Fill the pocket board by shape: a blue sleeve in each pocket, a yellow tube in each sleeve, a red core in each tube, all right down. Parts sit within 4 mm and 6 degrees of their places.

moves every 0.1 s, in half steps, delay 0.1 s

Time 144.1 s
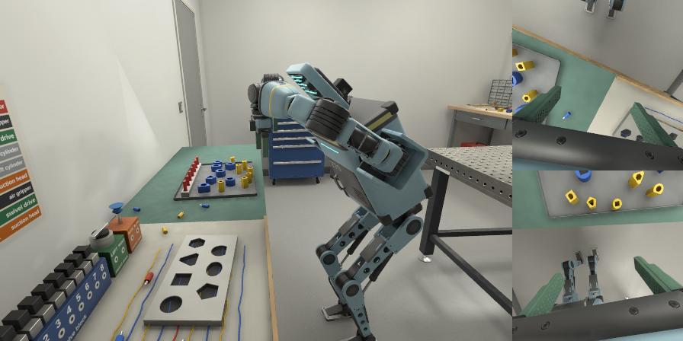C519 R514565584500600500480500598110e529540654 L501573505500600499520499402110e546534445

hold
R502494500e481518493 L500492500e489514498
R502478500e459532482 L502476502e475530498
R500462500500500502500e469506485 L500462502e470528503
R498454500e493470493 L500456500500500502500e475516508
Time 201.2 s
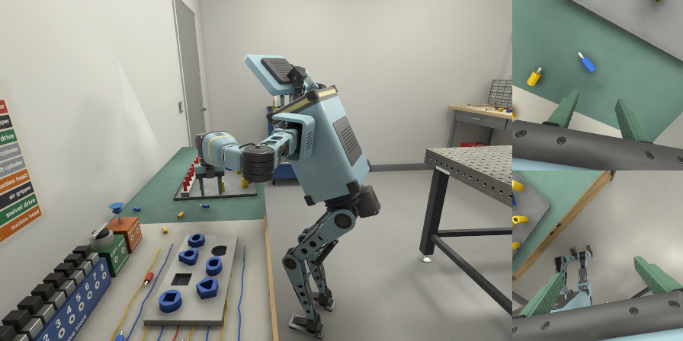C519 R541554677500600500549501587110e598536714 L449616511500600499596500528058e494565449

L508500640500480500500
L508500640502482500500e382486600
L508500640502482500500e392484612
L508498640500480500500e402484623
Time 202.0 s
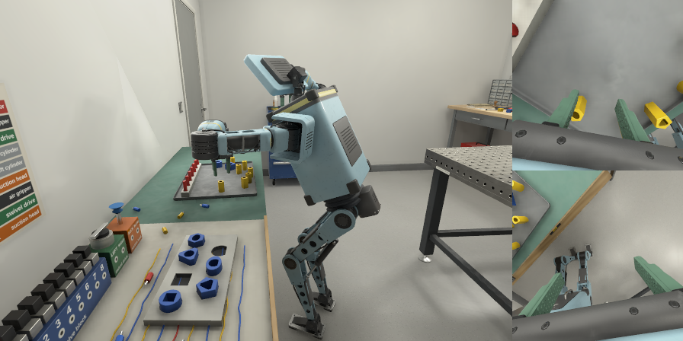C519 R541554677500600500549501587110e598536714 L451616572500600499584501554058e448560495

L508500638500482500500e477490639
L506500641502480502500
L506500641502480502500
L506500639500482502500
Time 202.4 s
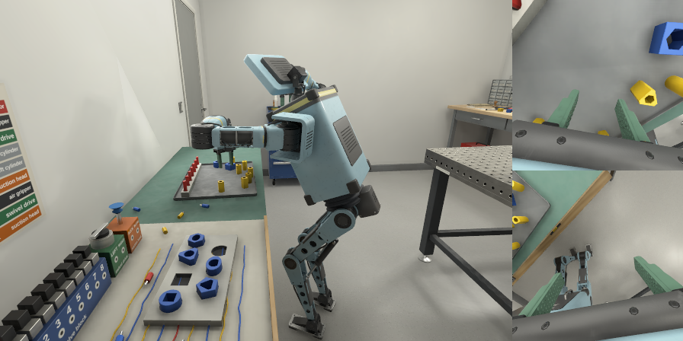C519 R541554677500600500549501587110e598535714 L453616602500600499576501565058e443559527

L504498627502484502500
L503500607502486502500
L502500575502490500500
L499500543502494500500
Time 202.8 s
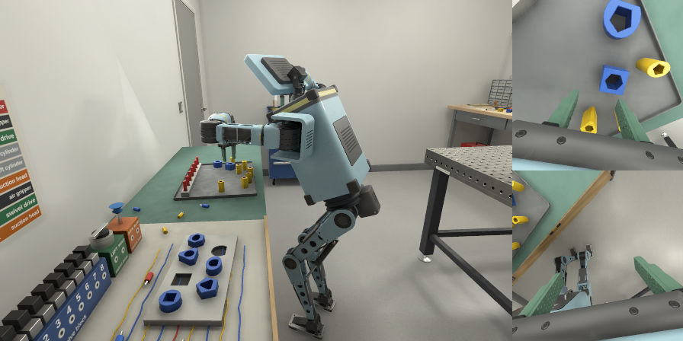C519 R541554677500600500549501587110e598535714 L455616629500600499567501574058e447560553

L497500517
hold
hold
hold
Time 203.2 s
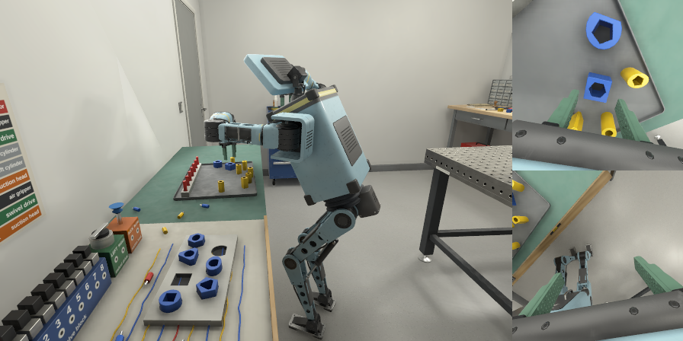C519 R541554677500600500549501587110e598535714 L455616635500600499565501576058e449560559

L498518500
L498536500
L500548498
L500548498
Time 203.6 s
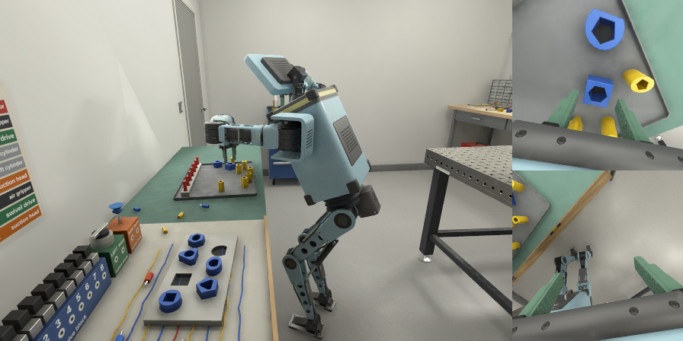C519 R541554677500600499549501587110e598535714 L455621635500600499565501576058e449562559

L500536500
L498518500
L500506500
L500502500
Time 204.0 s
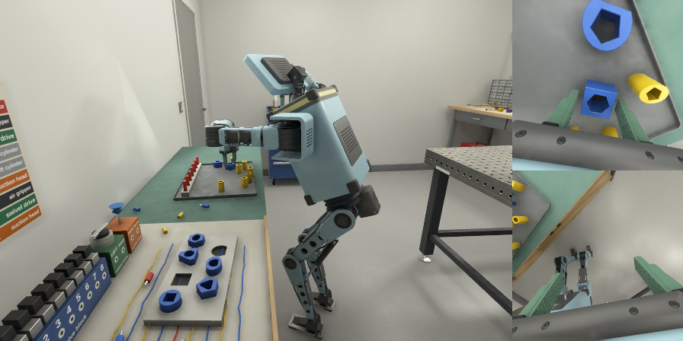C519 R541554677500600499549501587110e598535714 L454627635500600499565500576058e449566559

hold
L500500500500500502477
hold
L500500500
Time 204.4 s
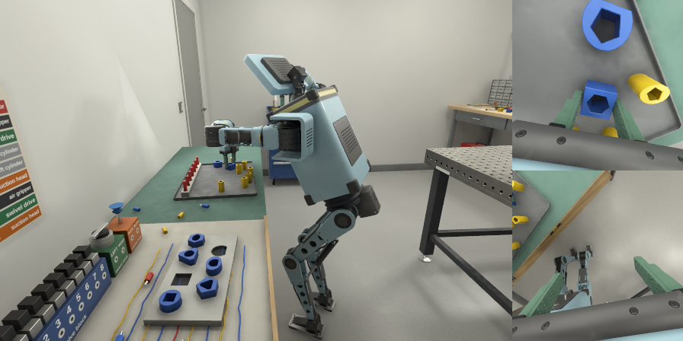C519 R541554677500600499549501587110e598535714 L455628635499600499565501576044e449566559

hold
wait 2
L499484496
L500462488
L498430464500496500500e486454466
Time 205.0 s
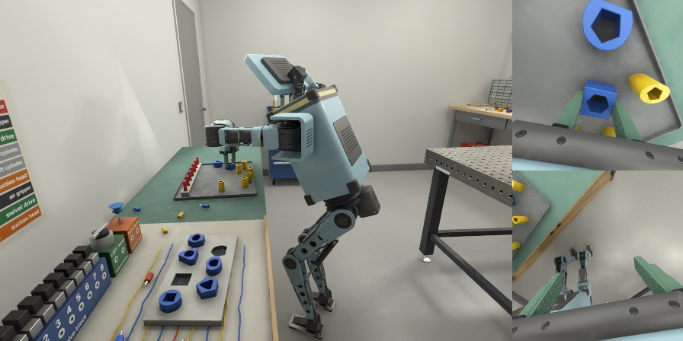C519 R541554677500600499549501587110e598536714 L454626635499600499565501576044e449566558

L496414436498494498500
L495430402500492498500
L495462375500490498500
L492484362500488498500
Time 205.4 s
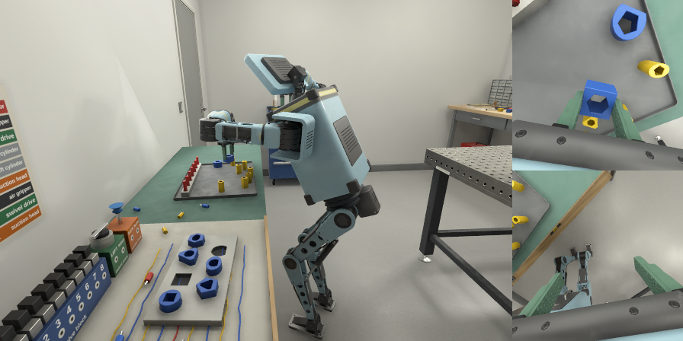C519 R541554677500600499549501587110e599535714 L454611622499600500562501578044e445557545

L492494358498488498500
L494500357498488498500
L494500359498488500500e518502359
L494500357500490500500e534502359
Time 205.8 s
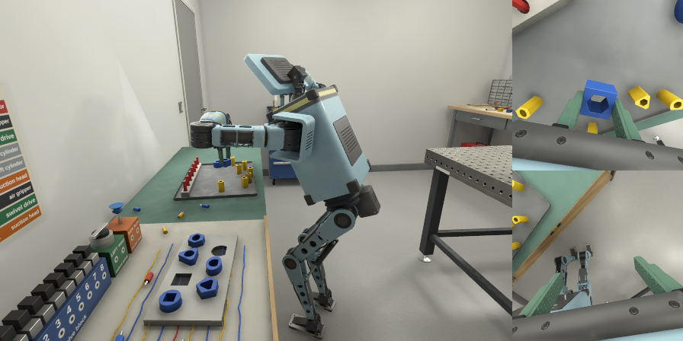C519 R541554677500600499549501587110e599535714 L452609592500600500555500584044e443557515

L494500357500490498500e550508354
L492500358500488498500
L494502357498488498500
L494500357498488500500
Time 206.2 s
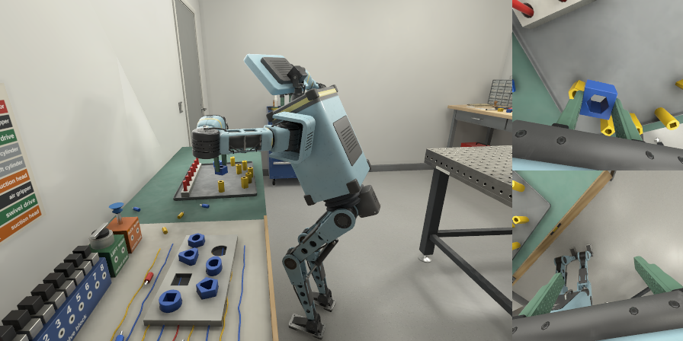C519 R541554677500600499549501587110e599535714 L451609561500600500548500588044e454558484

L492500358498488500500
L492500358500488500500
L492500358500488500500e622520412
L492500360498488500500e620522428
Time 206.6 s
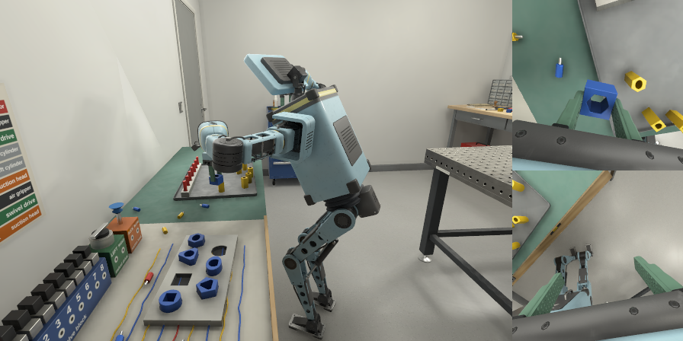C519 R541554677500600499549501587110e599535714 L450609530500600500540500592044e477562458

L492500360498488500500e613522446
L492498360498488500500e609520459
L492500358498488500500e599520470
L492502358500490500500e582514483
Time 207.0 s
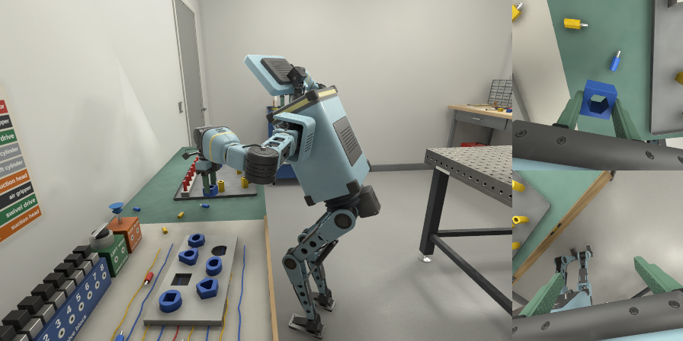C519 R541554677499600499549501587110e598536714 L449609500500600500531500595044e502566446

L492500358500488500500
L492500358498488500500e556484493
Re502498500 L490500358498488500500e542482495
L490498358498488500500e528490498
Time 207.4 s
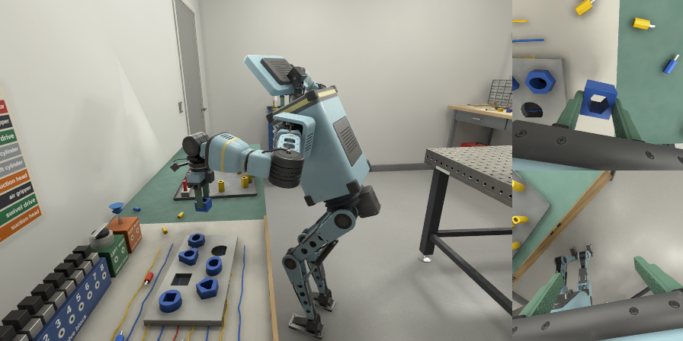C519 R541554677500600499549501587110e598536714 L447609469501600501523499597044e519567443

L490498358498488500500e510496498
L492502358498488500500e500498500
L490500358498488500500e482494501
L490502358496488501500e470494503
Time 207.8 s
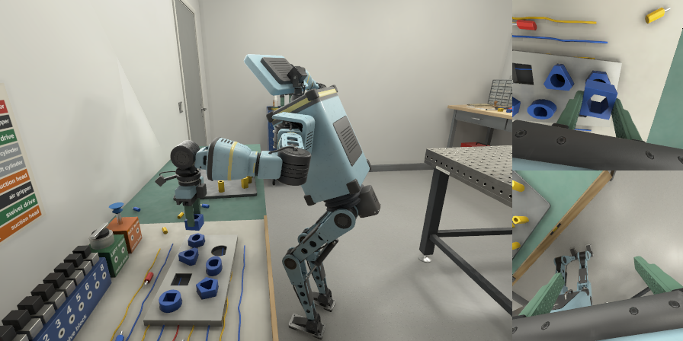C519 R541554677499600500549501587110e599535714 L446609439501600502514498599044e522566442

L489506364496490501500e456492505
L491526380496492501500e450494506
L491542404498492500500e447500508
L493540440e463502508
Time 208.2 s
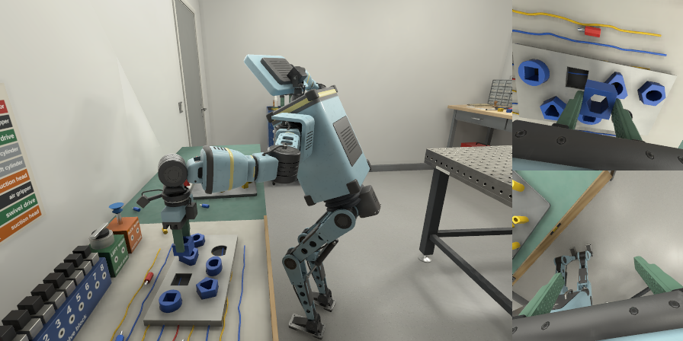C519 R541554677500600499549501587110e599536714 L445612410501600501506499600044e513564443

L493528471496498501500e481508505
L496514490e490502500
L498504498e494500499
hold
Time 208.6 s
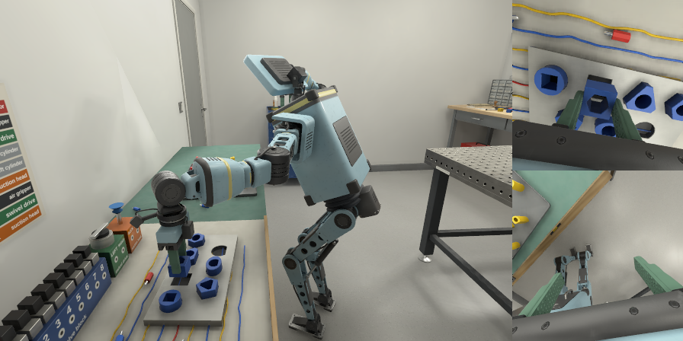C519 R541554677500600499549501587110e599535714 L444618401501600500504500600044e508565444

hold
hold
hold
L500510500
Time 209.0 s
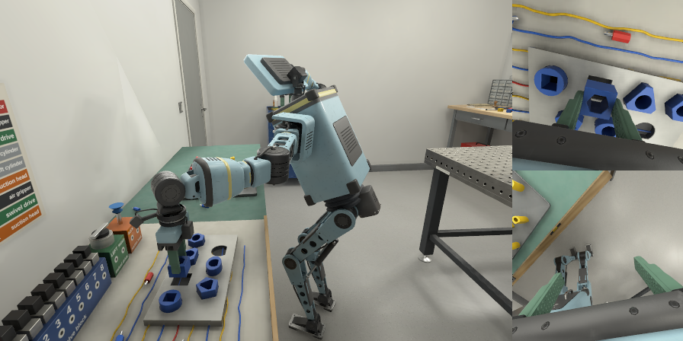C519 R541554677500600499549501587110e599536714 L444618401501600500504500600044e508565444

L500518500
L500522500502498502500
L500522500
L500518500500500500500
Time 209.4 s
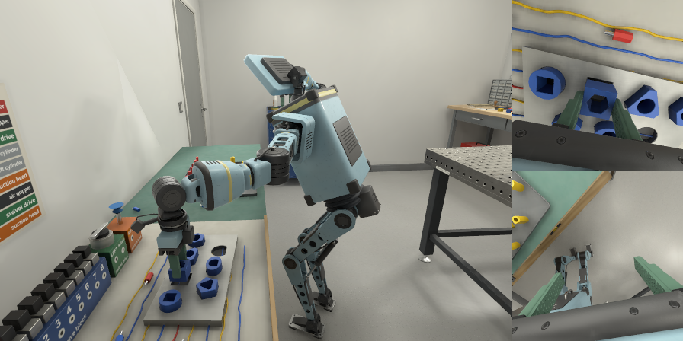C519 R541554677500600499549501587110e599536714 L444622401500600501503499600044e508566444

L500512500
L500514500
L500516500
L500516500
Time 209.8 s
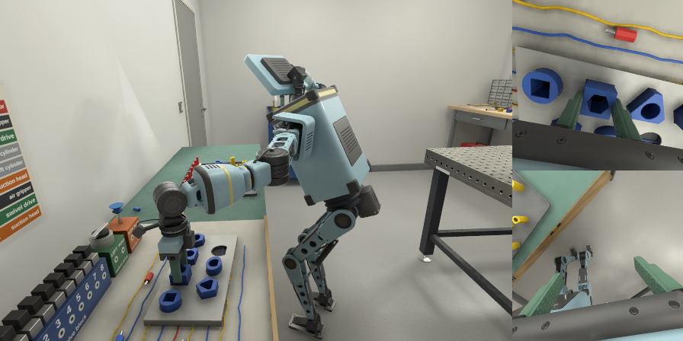C519 R541554677500600499549501587110e598536714 L444626401500600501503499600044e508567444

L500514500
L500508500
hold
hold
L500502500500500500511
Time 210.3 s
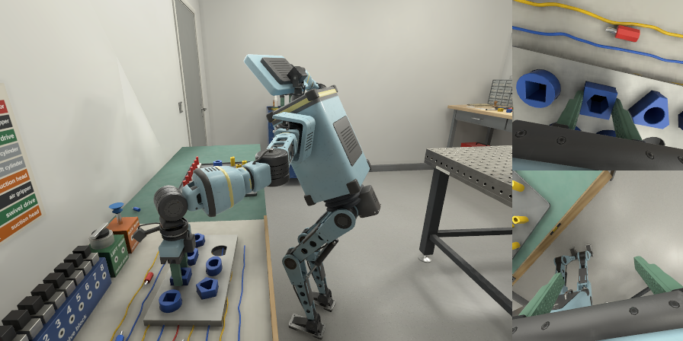C519 R541554677500600499549501587110e599536714 L444628401500600500503500600044e508567444

hold
hold
hold
L500490500
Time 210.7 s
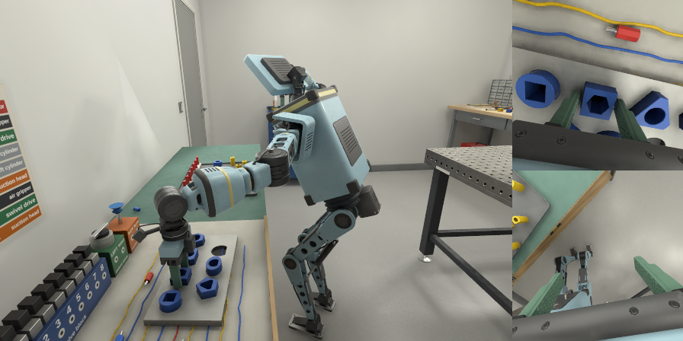C519 R541554677500600499549501587110e599536714 L444628401500600500503500600055e508567444

L498472500
L499454506500500500504
L499438520500498500500e514490496
L499446547500496500500e527496494
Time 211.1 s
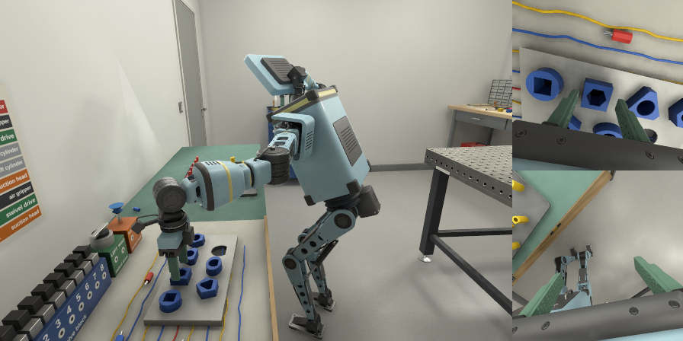C519 R541554677500600499549501587110e598536714 L444621402500600500503500600059e508566444

L499474581500492500500e543502493
L497494612502488500500e543504493
L495500634502488500500e538506496
L495502647502486500500e526508498
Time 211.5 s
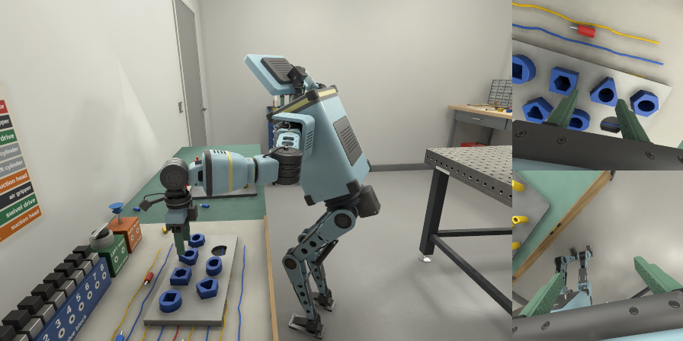C519 R541554677500600500549501587110e598535714 L443615421499600500496500600059e516566443

L495502649502486498500e506504499
Re500500500 L495500649502486500500e492502501
L495502649502486500500e478500503
Re498504500 L497502648504486497500e466502503
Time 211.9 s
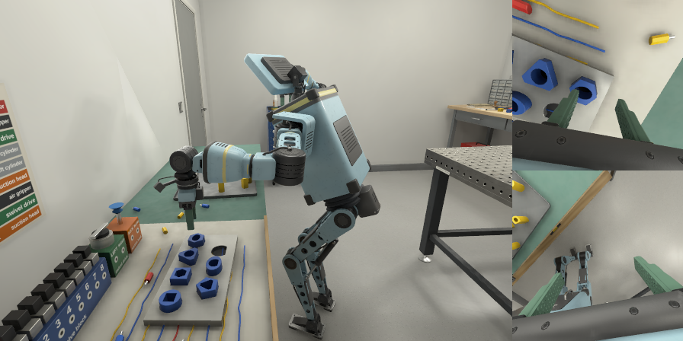C519 R541554677500600499549501587110e599535714 L442615453499600499486501599059e519566443

L497498648504486499500e449498508
L495500649502486500500e439492510
L497506648502486498500e420494519
L495500647502486500500e409492526
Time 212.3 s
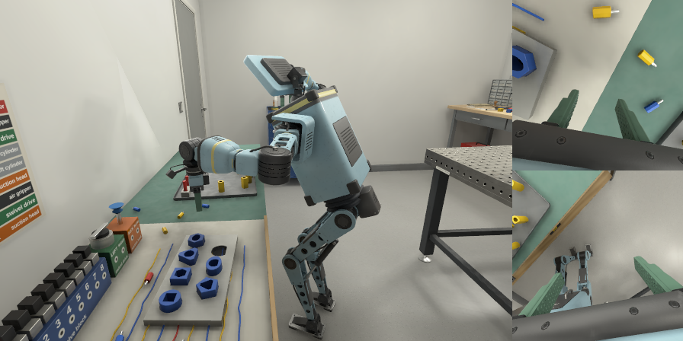C519 R541554677500600500549501587110e598536714 L441615484500600499476501597059e509566444

L497502646502486500500e400494536
L497500646502486500500
L497500646502486498500
L496500644502486498500
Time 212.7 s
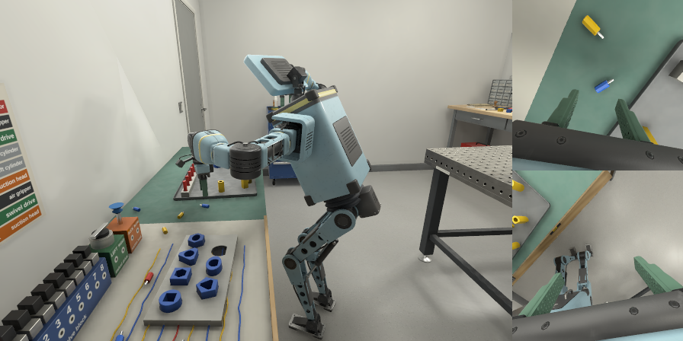C519 R541554677500600500549501587110e598536714 L440615516500600499466501594059e488564452

L494500645502486500500
L494500645502486500500e396484599
L496500644500486500500e404484612
L496498644500486500500
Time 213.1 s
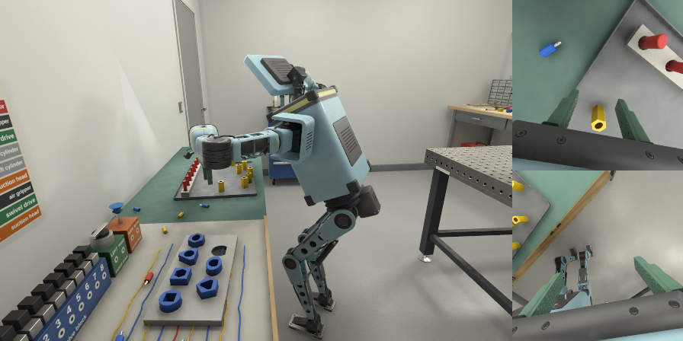C519 R541554677500600500549501587110e598536714 L438615547500600500456500590059e463562470

L496500644500486500500
L494500643500486500500
L496500644502486500500e456492634
L496500644502486502500
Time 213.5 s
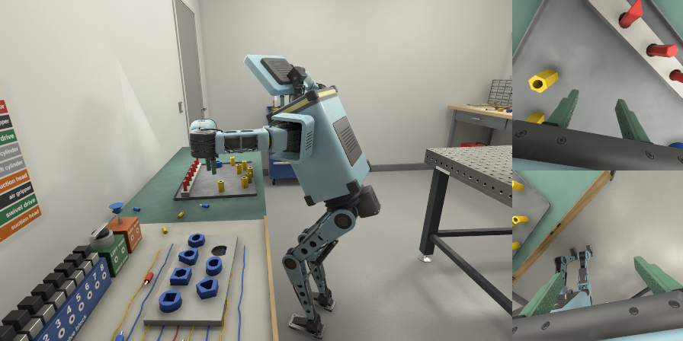C519 R541554677500600500549501587110e598536714 L438615579501600499447501585059e447560499

L494500645500486502500
L494502645500488500500
L492500645502488502500
L492498641502486502500
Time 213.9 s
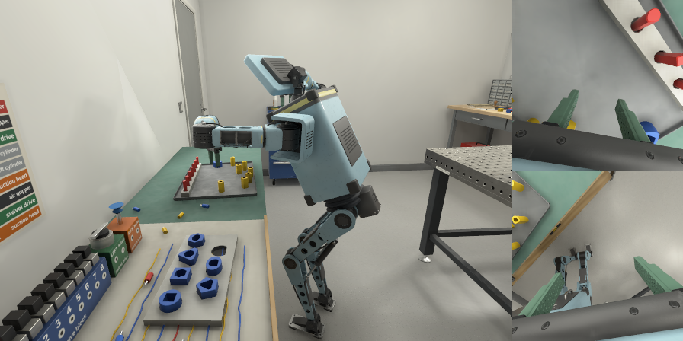C519 R541554677500600500549500587110e598536714 L437615610501600499439502579059e443560530

L493498635500486502500
L493504625500488502500
L493512608502490502500
L493518584502492502500
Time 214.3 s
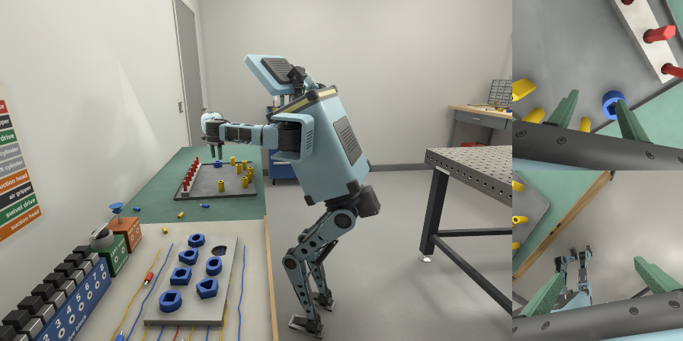C519 R541554677500600500549501587110e598536714 L436616639501600499431502573059e450561561

L492522552
L494522523500498502500
hold
hold
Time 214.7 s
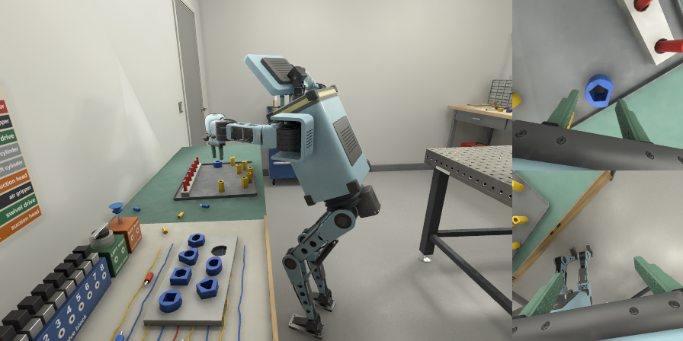C519 R541554677500600500549501587110e598536714 L436620649501600499429501570059e459563576

hold
L498500500
hold
hold
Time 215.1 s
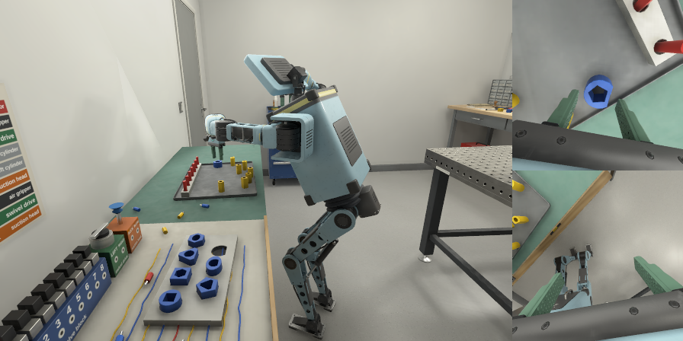C519 R541554677500600499549501587110e598536714 L435620648501600499429501570059e459564576

L500510498
L502522498
L500530498
L500530500
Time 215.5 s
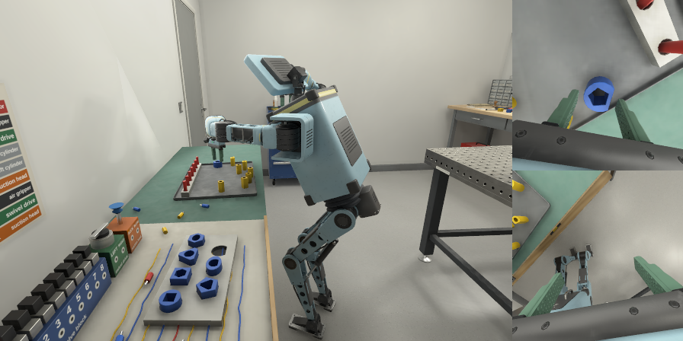C519 R541554677500600499549501587110e598536714 L435623648501600499429501570059e459565575

L500522500
L500514500
hold
hold
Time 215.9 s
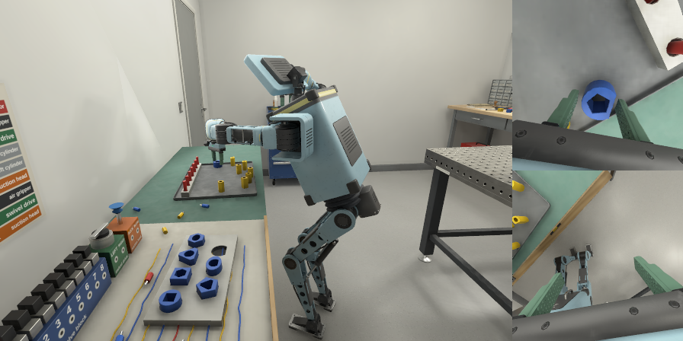C519 R541554677500600499549501587110e598536714 L435628648501600499429501570059e459567575

L500500500500500500477
hold
hold
hold
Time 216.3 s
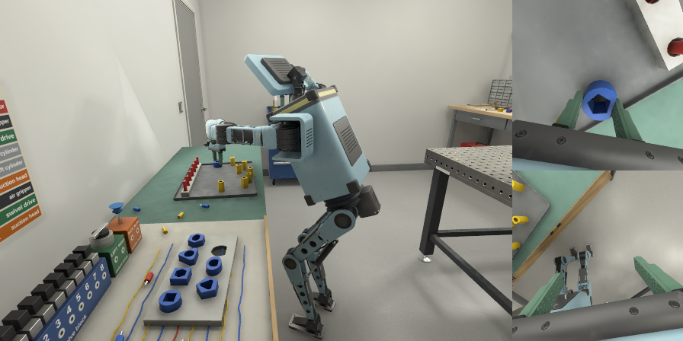C519 R541554677500600499549501587110e598536714 L435628648501600499429501570044e459568576

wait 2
L501484496500500500490
L502462488500504500500
L503430465500512500500
L504414437500520500500
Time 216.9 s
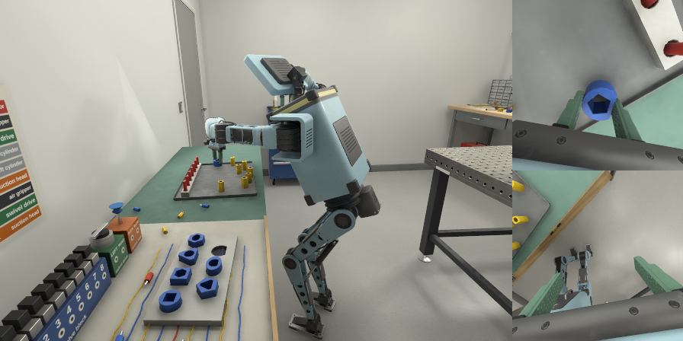C519 R541554677500600499549501587110e598536714 L435624647500600499430501571044e457565574

L508430408500528500500
L511462389500534498500e451472380
L513484376500538498500
L515494364500542498500
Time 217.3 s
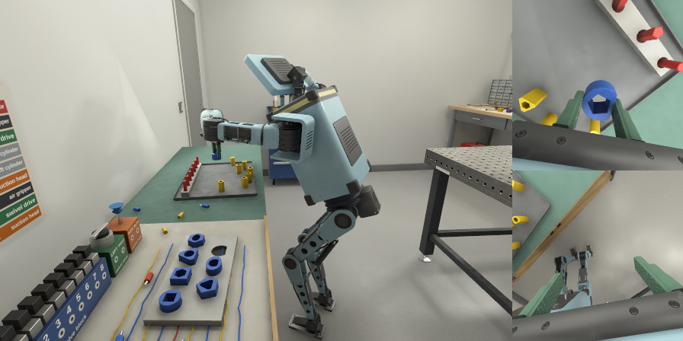C519 R541554677500600499549501587110e598536714 L437610629499600500445500584044e447557553

L516500358500546498500
L516500358498546498500
L516500358498546498500
L516500358500546498500
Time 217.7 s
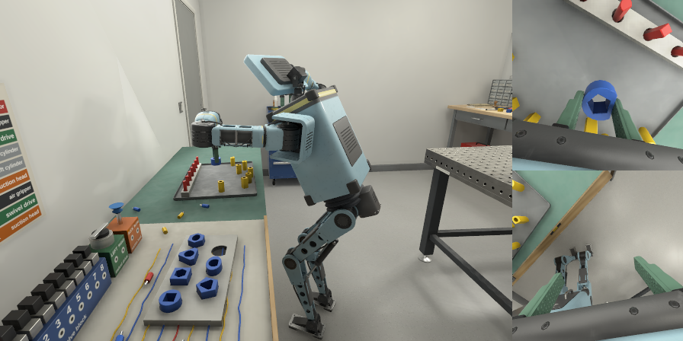C519 R541554677500600499549501587110e598536714 L440609600499600500475500597044e443557523

L516502356500544498500
L516500358498544498500
L518500357498546498500e561500363
L518500357500546500500
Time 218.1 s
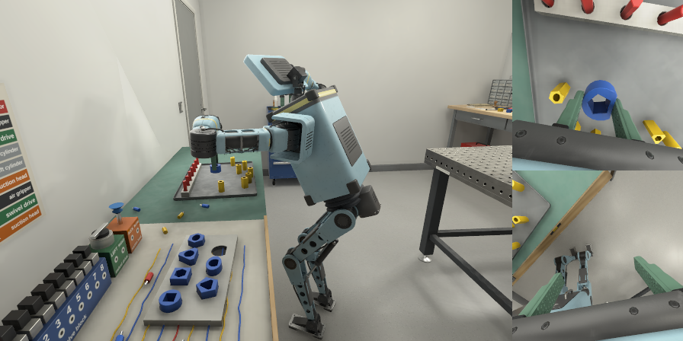C519 R541554677500600499549501587110e598536714 L444609569500600500508500600044e449560492

L518500359500544500500
L518502357498544500500
L518500357498546500500
L518500359500546500500
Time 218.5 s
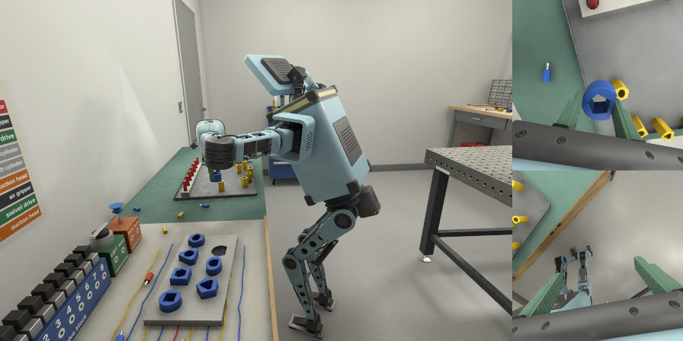C519 R541554677500600499549501587110e598536714 L448609538500600500540500592044e469561465

L520500359500544500500
L520500359498544500500e634520438
L519500361498546500500
L518500359498546500500
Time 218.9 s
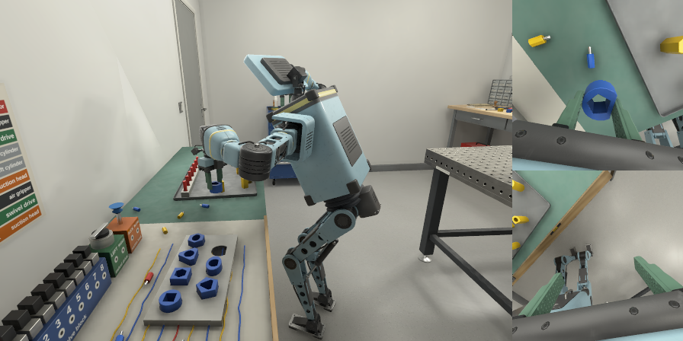C519 R541554677500600499549501587110e598536714 L452609508500600500568500573044e498565447

L520500359498544500500
L521500361498544500500
L520500359498546500500
L520500359498546500500
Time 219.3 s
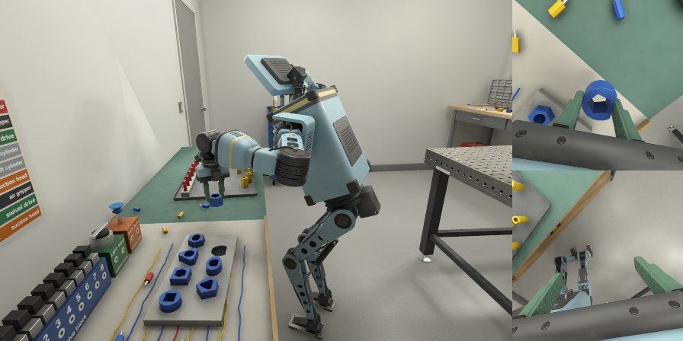C519 R541554677500600499549501587110e598536714 L457609478500600500588500547044e524567442

L520502359498544500500
L521504361498544500500e545498505
L517518376498540500500e527504504
L514538399498534500500e519508503
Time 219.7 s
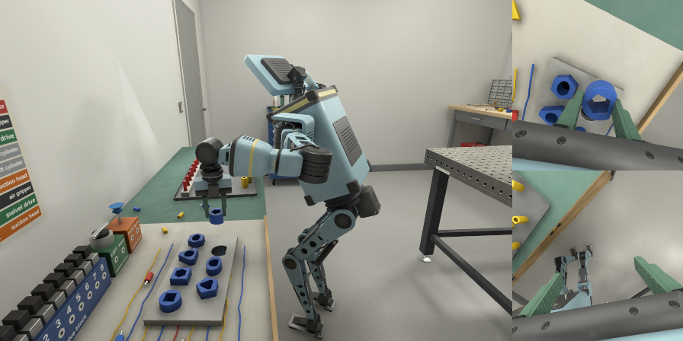C519 R541554677500600499549501587110e598536714 L462610448500600500599500515044e538566443

L509542430498524500500e506506501
L504534463498512500500e504510501
L500520486e498508500
L497508496500502500500e500500500
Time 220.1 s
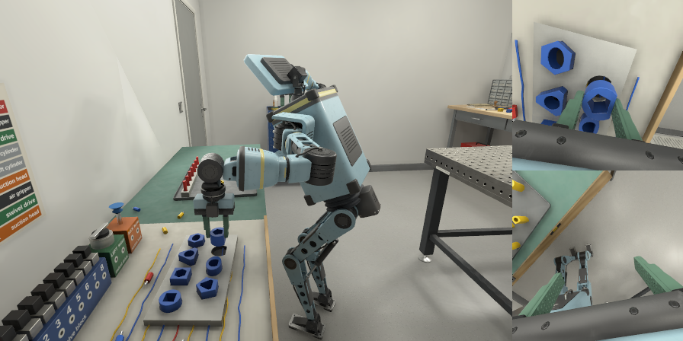C519 R541554677500600499549501587110e598536714 L465617432500600500600500497044e541568444

L498500500e500500500
Le500502500
hold
hold
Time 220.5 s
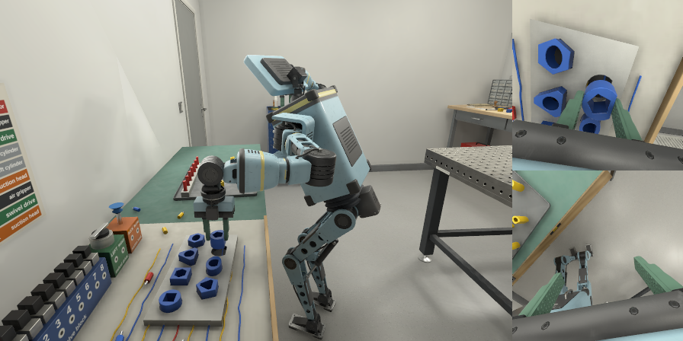C519 R541554677500600499549501587110e598536714 L465618431500600500600500496044e541568444

L498508502
L498516502
L498520502
L500522500
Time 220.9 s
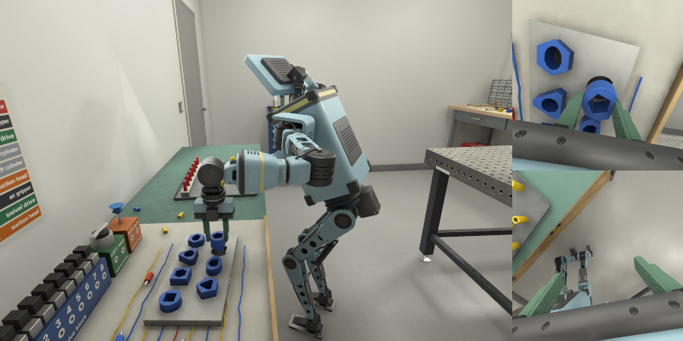C519 R541554677500600499549501587110e598536714 L465620431500600500600500496044e541568444

L500520500
L500514500
L500514500
L500516500
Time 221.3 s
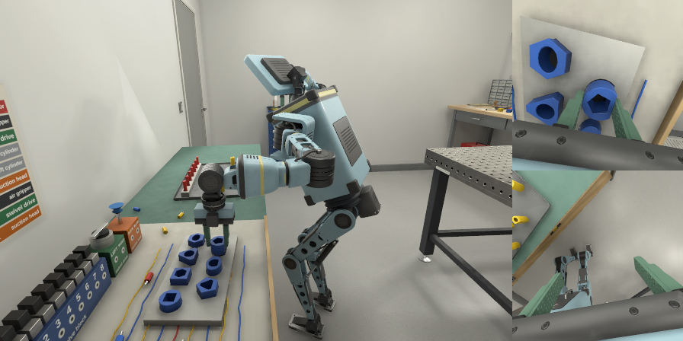C519 R541554677500600499549501587110e598536714 L465624431500600500600500496044e541569444

L500516500
L500516500
L500510500
hold
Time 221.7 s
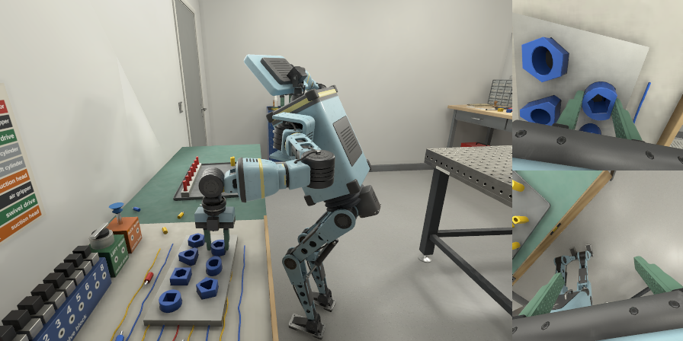C519 R541554677500600499549501587110e598536714 L465628431500600500600500496044e541570444

hold
L500502500500500500511
hold
L500502500
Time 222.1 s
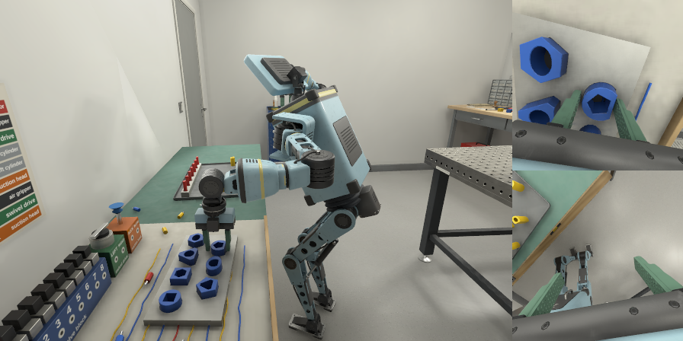C519 R541554677500600499549501587110e598536714 L465628431500600500600500496055e541570444

hold
L500494500e504506501
L500478500e500500500
L497460507500500500488e496492499
L489444520e491484497
